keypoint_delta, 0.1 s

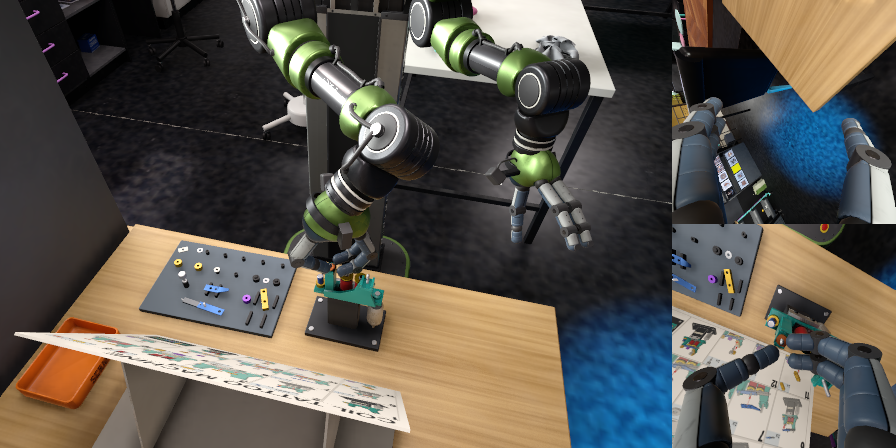R -1 528 412, -4 100 1, 96 4 27, 7, tips 0 -13 129, 12 11 130, -12 11 130. L 343 525 480, 20 72 -66, -21 69 69, 126, tips 0 75 145, 12 -74 147, -12 -74 147. Base. Camera 1533, 1 72 69, 100 -1 0

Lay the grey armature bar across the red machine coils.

R501492501495501498503501500t500501500i500500500m500501500 L500500500i500500500m500500500 B500500500
